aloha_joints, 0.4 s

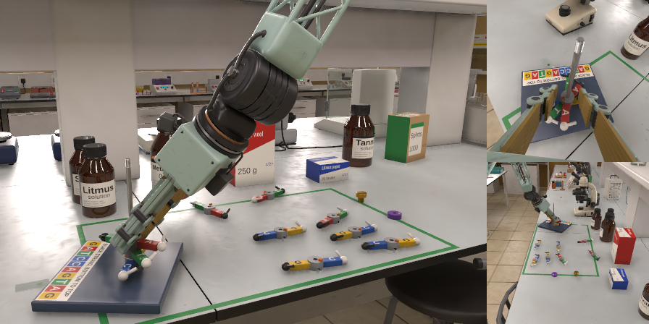R joints 18 50 99 -112 19 134, 957 -406 990, 47 -46 -75, -71 -71 0, 49. Torso joints 219. Base. Camera 1090 321 1296, -41 -88 -24, -91 42 1
[0.314, 0.880, 1.726, -1.953, 0.326, 2.341, 0.28, 0.219, 0.000, 0.000, 0.000]

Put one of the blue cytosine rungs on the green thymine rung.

[0.326, 0.799, 1.805, -1.890, 0.249, 2.161, 0.28, 0.219, 0.000, 0.000, 0.000]
